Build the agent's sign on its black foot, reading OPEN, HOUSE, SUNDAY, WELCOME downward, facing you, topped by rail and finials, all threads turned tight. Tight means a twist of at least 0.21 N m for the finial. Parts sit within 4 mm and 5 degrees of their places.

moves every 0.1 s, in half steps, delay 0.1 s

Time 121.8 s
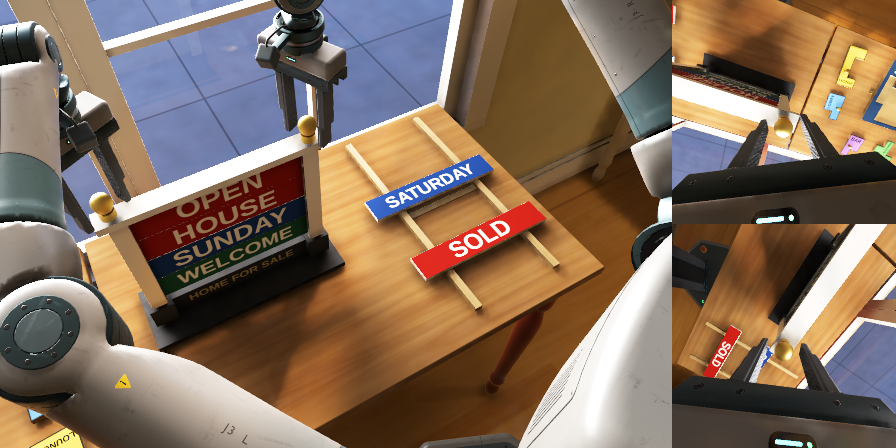C552 R485656416500600500418500558060e569574429 L411656375500600500444500417060e442605296

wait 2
R500486497 L503484498
R500464497 L503458498
R502438496 L504426495
R505414497503500500500 L506400488506500501500
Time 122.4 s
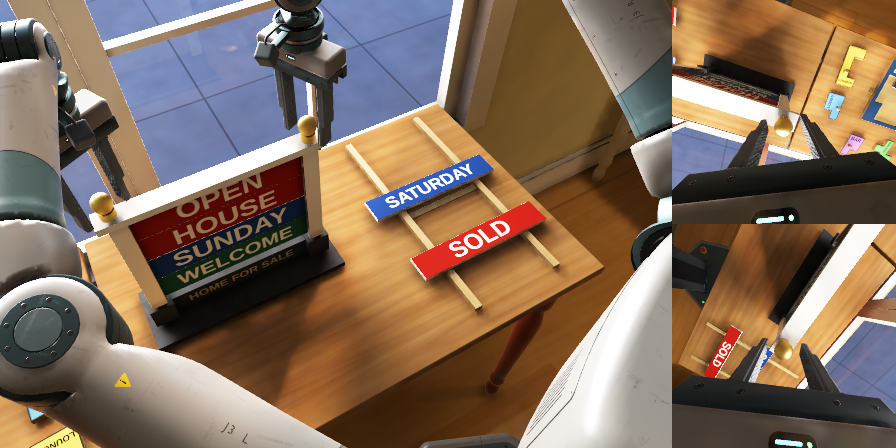C552 R485654416500600500419500558060e569573429 L411653375500600500444500417060e443603297

R512414489507496503500 L510404473514500500500
R522430479512490504500 L516430452526500499500
R531450468518484505500e526456482 L517460434535500497500
R542466458525478507500e536452482 L521478419542500497500
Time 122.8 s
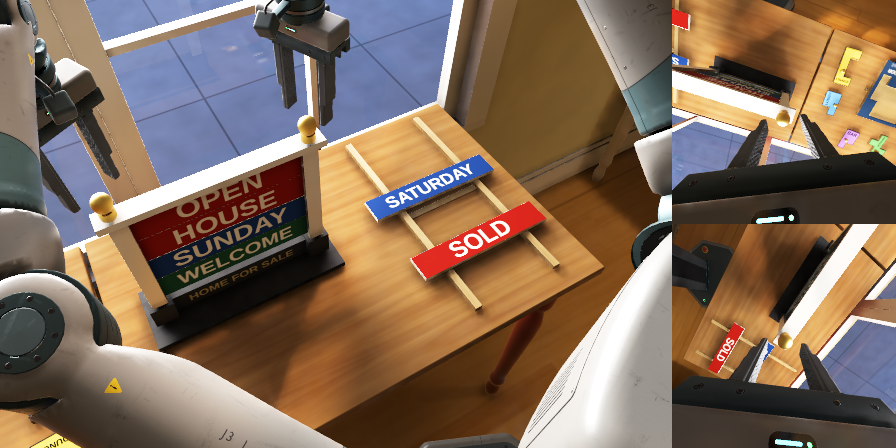C552 R487642415498600503417497556060e573566426 L413640371500600508444507418060e439598285

R555476447532470511500e547444477 L528484407551500496500
R567484436538466512500 L533486404554500496500
R572486435539464514500 L532486414547500497500e478554320
R565488440535468512500 L526490436535502497500e491540369
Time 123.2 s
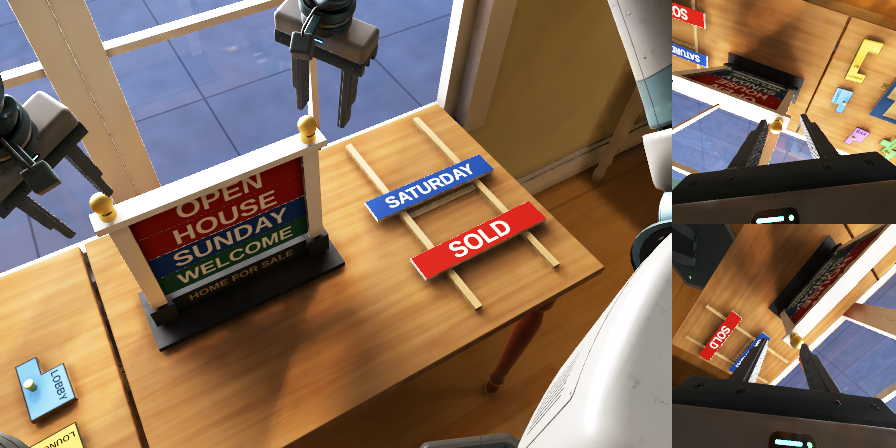C552 R495638406491597520410483540060e582557422 L416638357501594534444529422060e431606253

R551492454529474509500 L518494463
R535498470519482506500
R521500485510488503500 L505498497503500498500
L503498500
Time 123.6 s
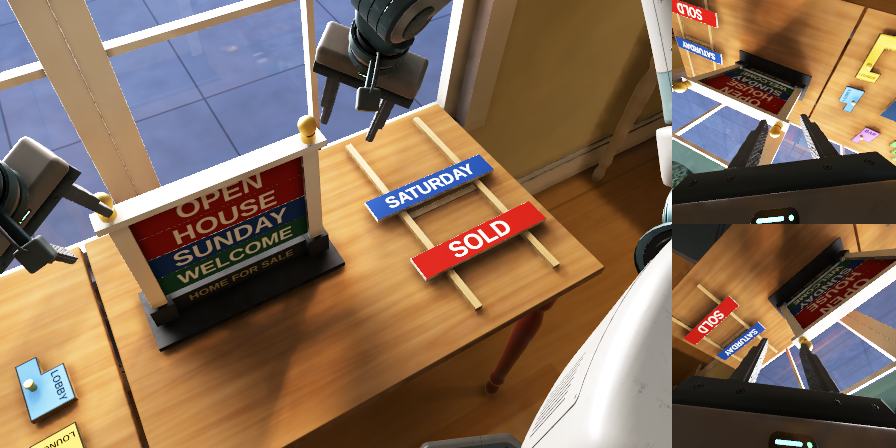C552 R503637399482592534407473524060e586551419 L419637351502589545443538427060e431609244

hold
hold
hold
hold
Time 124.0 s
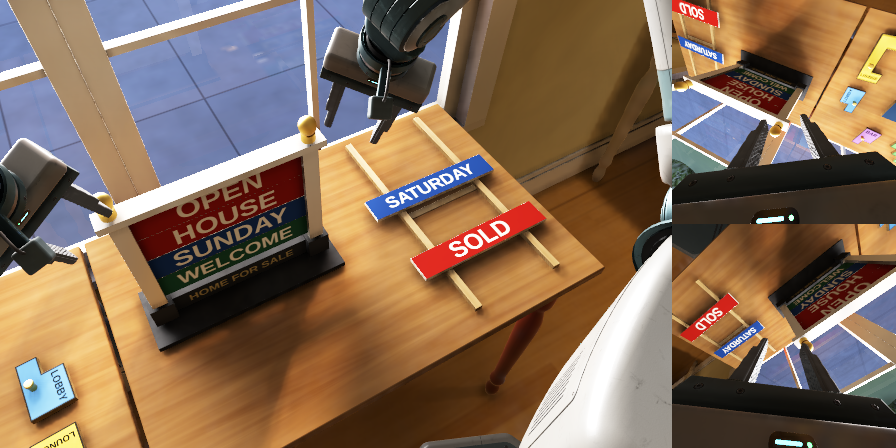C552 R504637398481592534406473522060e586551419 L419637351502589545444539427060e431609243

hold
hold
R503500500 L502500503
hold
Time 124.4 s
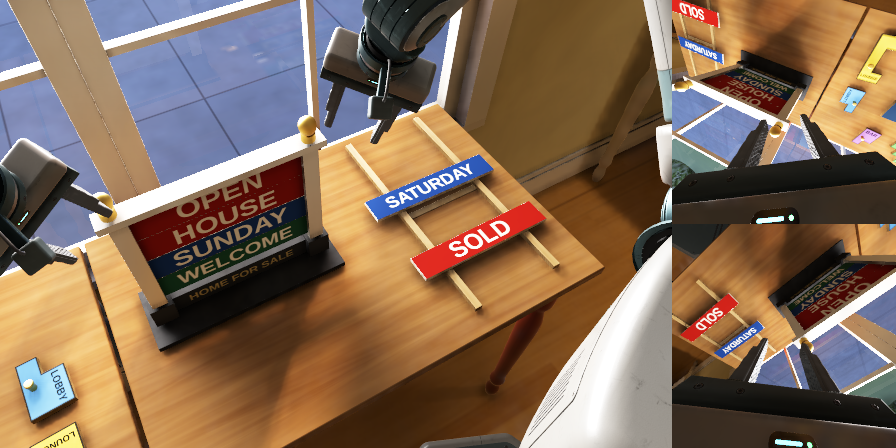C552 R504637399481592534406473522060e586551419 L419637351502589545444539427060e431609243

R504500499
hold
hold
hold
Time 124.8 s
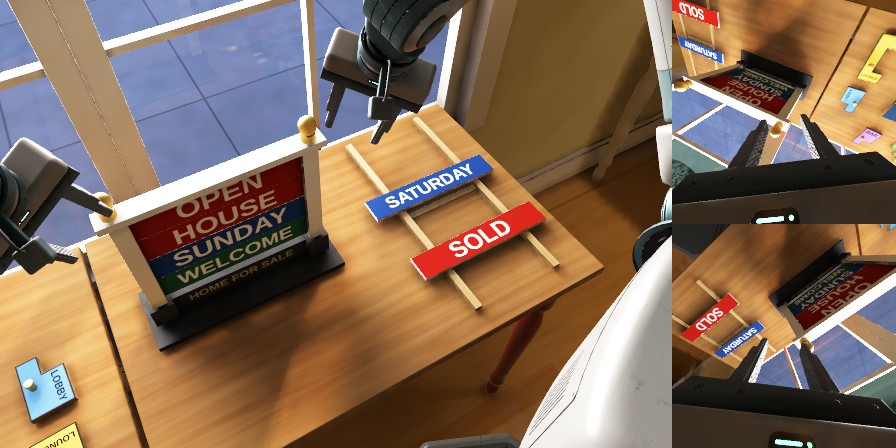C552 R504637399481592534406473522060e586551419 L418637351502589545444539427060e431609244

R503498500
hold
hold
hold
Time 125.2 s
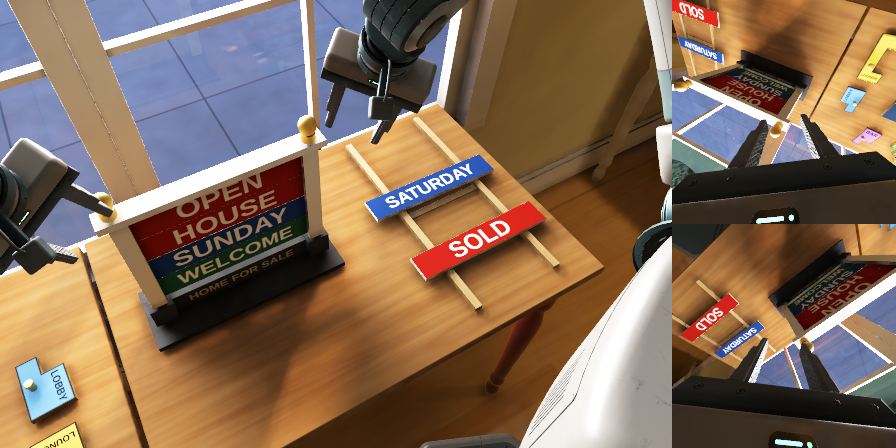C552 R504637399481592534406473522060e586551419 L418637351502589545444539427060e431609244

hold
hold
hold
hold
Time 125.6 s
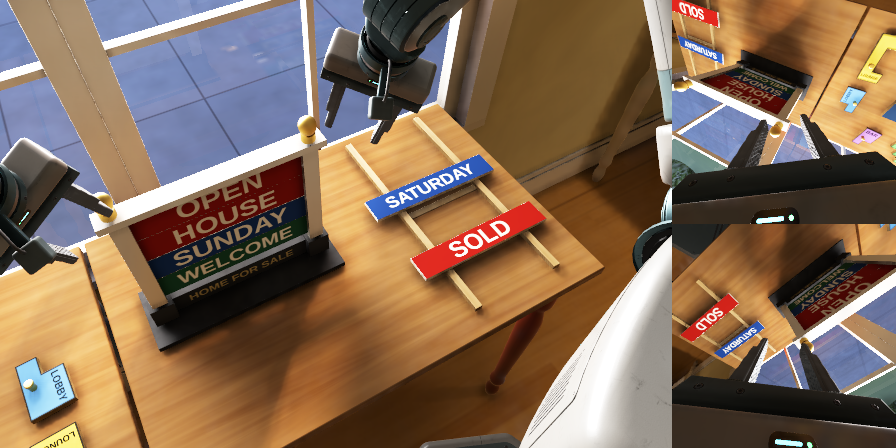C552 R504637399481592534406473522060e586551419 L418637351502589545444539427060e431609244

done
